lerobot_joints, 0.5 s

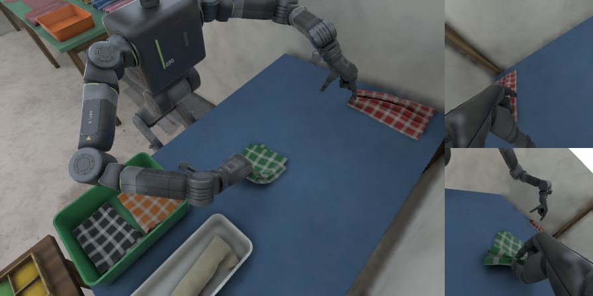R joints 59 48 -64 84 121 -62 -74, 478 -147 54, 0 34 -94, 0 94 34, 0, tips 15 38 123, 17 57 124, 6 45 64, -10 42 57, -22 41 53. L joints 66 54 -60 97 48 -74 50, 569 312 106, 0 0 -100, -99 -17 0, 69, tips 15 11 123, 15 -104 124, 7 -43 74, -10 -40 66, -22 -39 60. Torso joints 270. Base. Camera 778 -454 740, -48 39 -79, 74 66 -12
{"right_j1.pos": 59.0, "right_j2.pos": 47.7, "right_j3.pos": -63.5, "right_j4.pos": 84.1, "right_j5.pos": 121.4, "right_j6.pos": -62.4, "right_j7.pos": -73.8, "right_grip.pos": 0, "right_thumb_x.pos": 15.2, "right_thumb_y.pos": 37.7, "right_thumb_z.pos": 122.7, "right_index_x.pos": 16.7, "right_index_y.pos": 56.5, "right_index_z.pos": 123.9, "right_middle_x.pos": 6.5, "right_middle_y.pos": 44.8, "right_middle_z.pos": 64.3, "right_ring_x.pos": -9.8, "right_ring_y.pos": 42.3, "right_ring_z.pos": 57.5, "right_little_x.pos": -21.7, "right_little_y.pos": 41.2, "right_little_z.pos": 52.6, "left_j1.pos": 66.0, "left_j2.pos": 54.2, "left_j3.pos": -60.4, "left_j4.pos": 97.4, "left_j5.pos": 47.5, "left_j6.pos": -73.7, "left_j7.pos": 49.8, "left_grip.pos": 72, "left_thumb_x.pos": 14.5, "left_thumb_y.pos": 10.7, "left_thumb_z.pos": 123.4, "left_index_x.pos": 14.7, "left_index_y.pos": -104.1, "left_index_z.pos": 124.0, "left_middle_x.pos": 6.5, "left_middle_y.pos": -43.2, "left_middle_z.pos": 74.0, "left_ring_x.pos": -10.1, "left_ring_y.pos": -40.1, "left_ring_z.pos": 65.9, "left_little_x.pos": -21.5, "left_little_y.pos": -38.8, "left_little_z.pos": 59.7, "t1.pos": 270.1, "forward.pos": 0.0, "left.pos": 0.0, "turn_left.pos": 0.0}

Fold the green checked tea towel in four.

{"right_j1.pos": 54.1, "right_j2.pos": 48.9, "right_j3.pos": -59.7, "right_j4.pos": 77.5, "right_j5.pos": 126.7, "right_j6.pos": -66.9, "right_j7.pos": -84.2, "right_grip.pos": 0, "right_thumb_x.pos": 15.7, "right_thumb_y.pos": 38.7, "right_thumb_z.pos": 122.3, "right_index_x.pos": 16.9, "right_index_y.pos": 55.1, "right_index_z.pos": 123.2, "right_middle_x.pos": 6.4, "right_middle_y.pos": 44.9, "right_middle_z.pos": 64.4, "right_ring_x.pos": -9.8, "right_ring_y.pos": 42.5, "right_ring_z.pos": 57.2, "right_little_x.pos": -21.2, "right_little_y.pos": 40.6, "right_little_z.pos": 53.4, "left_j1.pos": 66.0, "left_j2.pos": 54.2, "left_j3.pos": -60.4, "left_j4.pos": 97.4, "left_j5.pos": 47.5, "left_j6.pos": -73.7, "left_j7.pos": 49.8, "left_grip.pos": 72, "left_thumb_x.pos": 14.6, "left_thumb_y.pos": 10.8, "left_thumb_z.pos": 123.4, "left_index_x.pos": 14.7, "left_index_y.pos": -104.2, "left_index_z.pos": 123.9, "left_middle_x.pos": 6.5, "left_middle_y.pos": -43.2, "left_middle_z.pos": 74.1, "left_ring_x.pos": -10.3, "left_ring_y.pos": -40.4, "left_ring_z.pos": 66.0, "left_little_x.pos": -20.7, "left_little_y.pos": -38.7, "left_little_z.pos": 60.0, "t1.pos": 270.2, "forward.pos": 0.0, "left.pos": -0.1, "turn_left.pos": 0.0}
